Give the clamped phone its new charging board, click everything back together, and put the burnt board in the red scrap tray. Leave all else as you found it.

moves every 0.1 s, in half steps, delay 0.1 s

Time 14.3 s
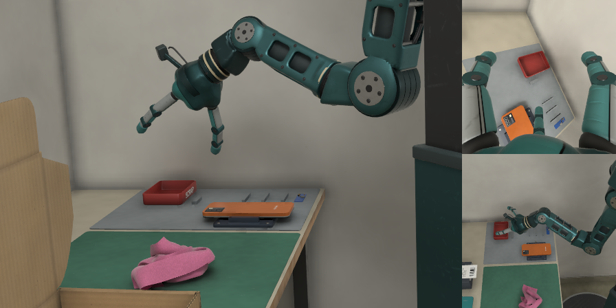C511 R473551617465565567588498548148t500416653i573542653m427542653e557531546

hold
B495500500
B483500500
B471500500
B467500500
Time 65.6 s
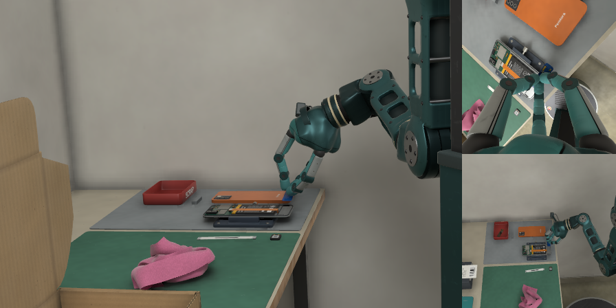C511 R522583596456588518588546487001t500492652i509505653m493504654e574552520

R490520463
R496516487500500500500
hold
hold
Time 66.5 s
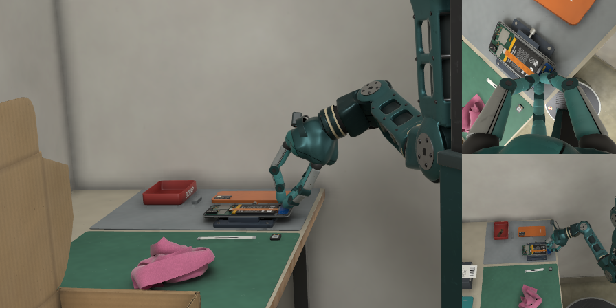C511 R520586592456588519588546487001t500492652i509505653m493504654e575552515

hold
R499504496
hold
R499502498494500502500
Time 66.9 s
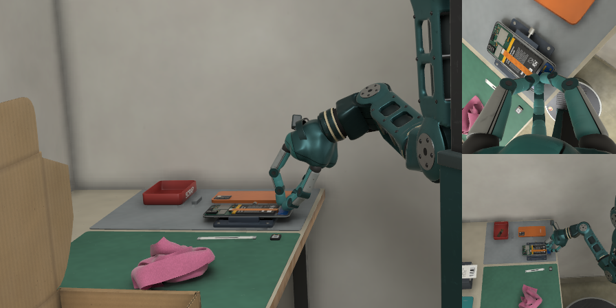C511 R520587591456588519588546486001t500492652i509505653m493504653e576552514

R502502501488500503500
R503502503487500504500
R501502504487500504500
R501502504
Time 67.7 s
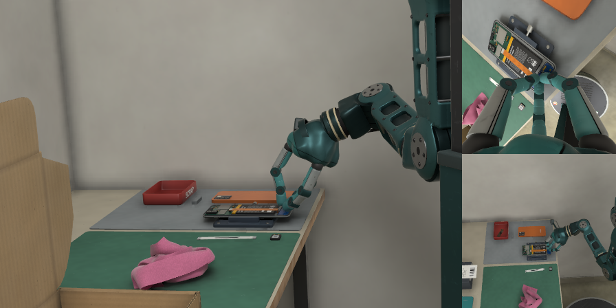C511 R520587592454588510586547482001t500492652i509505653m493504653e574552518

Rt500502499
Rt500500499i497498498m503498497
R498500501t500496500i501501499m498501498
Rt500493500i504502500m495503499
Rm495503500
hold
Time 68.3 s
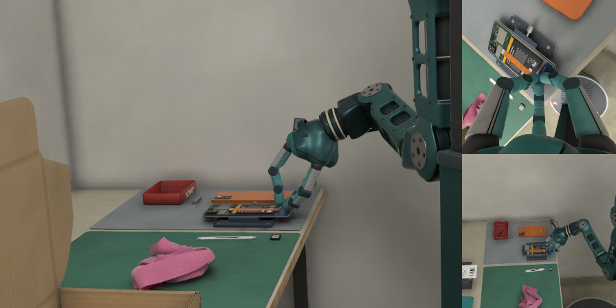C511 R520587592454588510586547482009t500487652i511506652m489506652e574552518

Ri502501500
hold
hold
R499486496499500498500m499501500
R498474486498500494500t500497500i503502500m496502500
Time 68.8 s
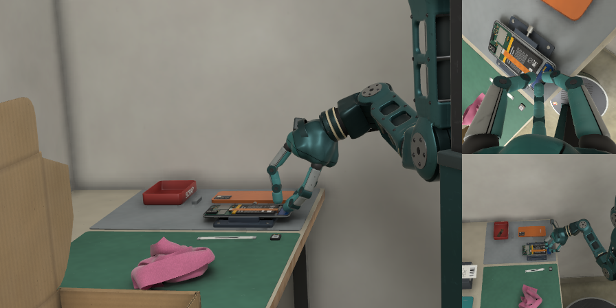C511 R520586592454588510586547482013t500485652i513507652m487507653e574552518

R493476467496500485500t500495500i504502500m495503500
R486486450493502475500m496502500
R483494440494502471500m498501500
R482498437493500469500
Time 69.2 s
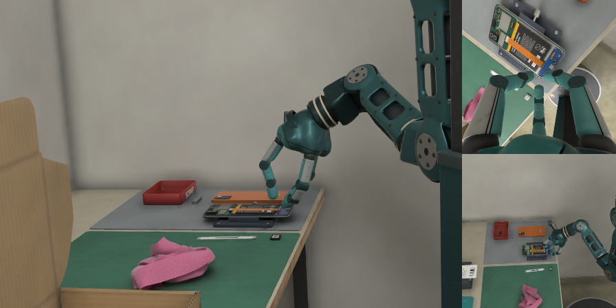C511 R518583582469595507593532479022t500481652i516509652m483510652e577552516

R484500436493500469500
R482500438493502469500
R483508440493502469500
R484514444494502473500
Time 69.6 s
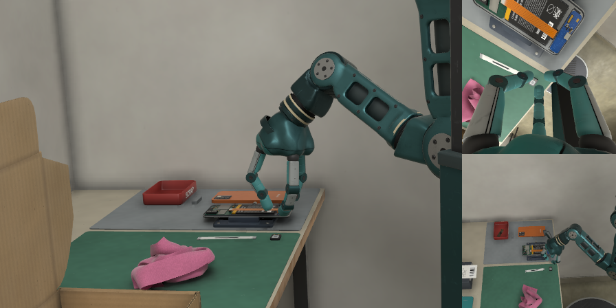C511 R515584569492600502597508478022t500480652i517510652m483510652e579552519

R489524462495500483500
R495530483
R501522496
hold
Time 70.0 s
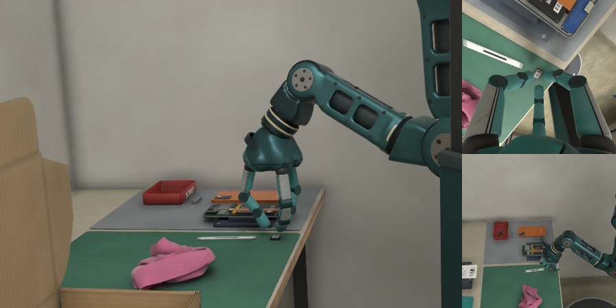C511 R514589563500600500597500477022t500480652i517510652m483510652e580552520

R500500500500500500500
hold
hold
R498510501
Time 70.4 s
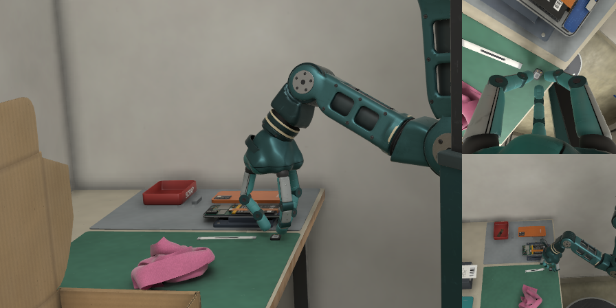C511 R514589563500600500597500477022t500480652i517510652m483510652e580552520

R498520499500502500500t500502500i498499500m502499500
R499516498t500504500i496498500m504498500
Rt500504500
Rt500504500i496498500m504498500
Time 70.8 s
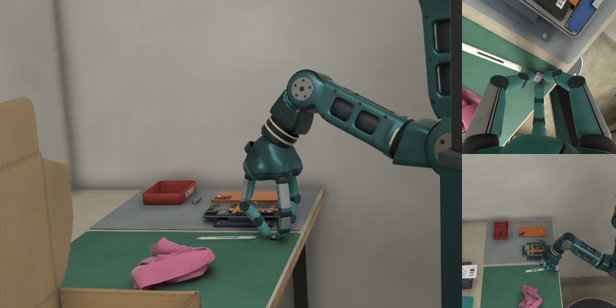C511 R514592563500600500597500476016t500484652i514508652m486508652e581552520

Rt500504500i496498500m504497500
Rt500501500i499500500m501500500
Rt500509496i488493493m512493493
Rt500518490i476486484m524486484
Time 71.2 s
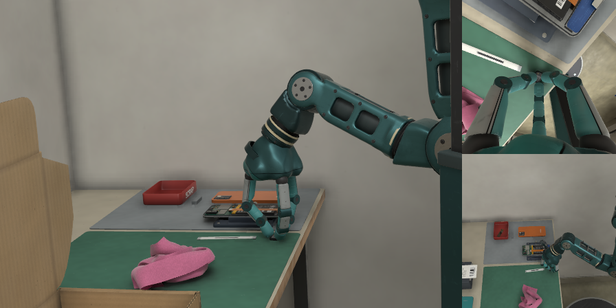C511 R514592563500600500597500476008t500487652i511506652m489506652e581552520

Rt500523486i472484478m528484478
Rt500525484i470483475m530483475
Rt500524485i470483476m530483476
Rt500523486i471483477m529483477
Ri472484478m528484478
Rt500522486
R500502500
R500500500t500522487i473485479m527485479
R500492500
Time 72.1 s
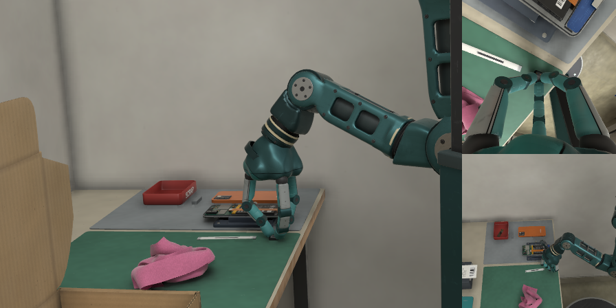C511 R514592563500600500597500476008t500487652i510506652m490506652e581552520

R500482500
R500474500
R500474500
R500484500
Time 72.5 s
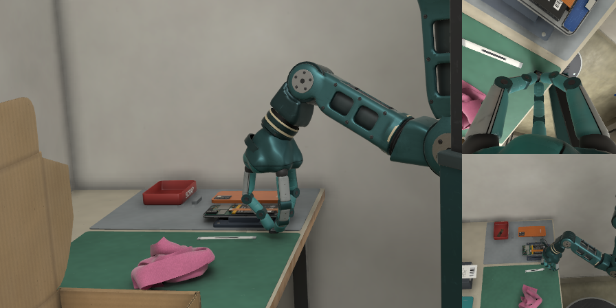C511 R514587563500600500597500477008t500487652i511506652m490506652e580552520

R500494500
hold
hold
R501488510t500519489i476486482m524486482
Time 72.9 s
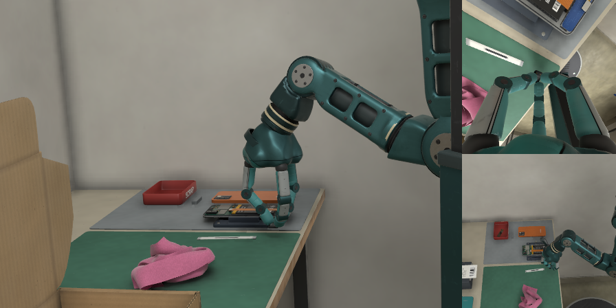C511 R514586563500600500597500476008t500487652i511506652m490506652e579552521

R505480524t500516491i480488486m520488486
R512482551500504500500t500513493i483490489m517490489
R518492576500508500500t500512494i485491490m515491490
R522500590500508500500t500510495i486492492m513492492
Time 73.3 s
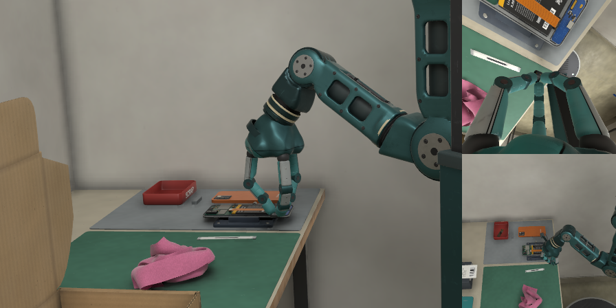C511 R516583573500600500596500474008t500487652i511506652m490506652e574552524

R520504586500508500500i488493493m512493493
R516512562t500509496m511493493
R508518535t500508496i489494494m511494494
R504514513
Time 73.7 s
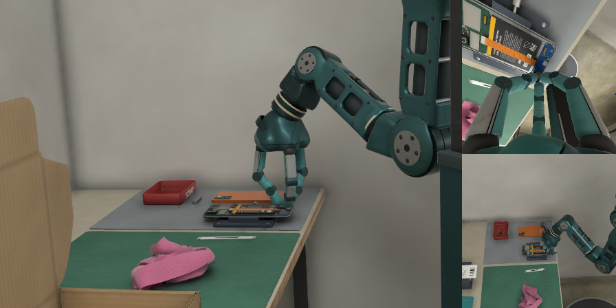C511 R519585587500600500596500470008t500487652i511506652m490506652e570552530

R501504504i490494494m510494494
hold
hold
R500502500500502500500t500507497m509495495
R500506500
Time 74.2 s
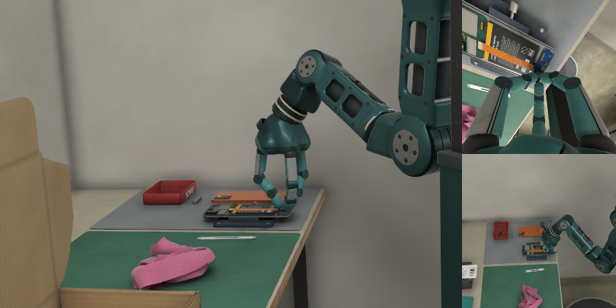C511 R519586587500600500595500470008t500487652i511506652m490506652e570552530

R500506500i491495495
R499506498
R500508500
R500510500
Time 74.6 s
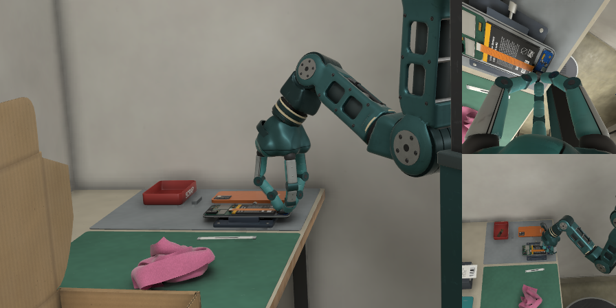C511 R519587587500600500595500470008t500487652i511506652m490506652e570552530

R500512500
R500514500
R500514500
hold
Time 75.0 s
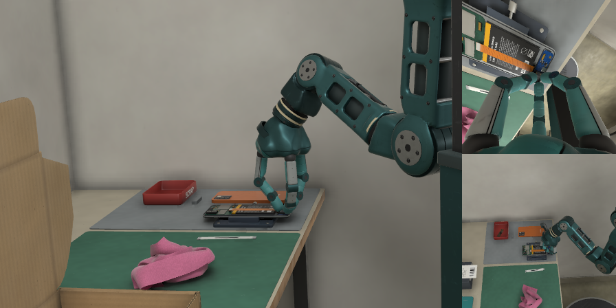C511 R519587587499600501595501470008t500487652i511506652m489506652e570552530

hold
R500506500
R500500500
R500498500t500505497i493496496m506496496
Rt500501499i498499498m501499498
